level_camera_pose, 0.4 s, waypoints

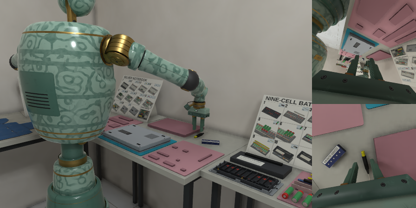R 236 455 1386, 1 100 -1, -74 1 68, 36. L -369 290 1533, 64 70 -30, 43 -1 90, 30. Base. Camera 506, 0 22 97, 100 -1 0
R559614596501600499426501568036 L408573633564570470543499590030 B500500500

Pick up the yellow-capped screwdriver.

R559615597501600500426501568036
